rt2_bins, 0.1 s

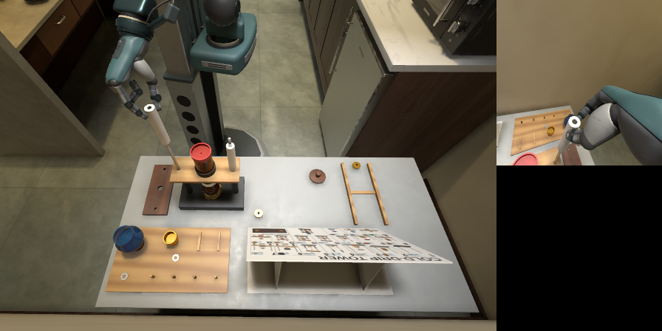R 44 -497 417, 32 -21 -92, -53 -85 1, 8, tips 16 30 124, 16 61 125, 7 46 62. Base. Camera 336 -812 787, -12 52 -85, 97 22 -1

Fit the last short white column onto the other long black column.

0 128 128 116 128 128 128 255 128 126 128 128 129 128 128 128 128 128 128 128
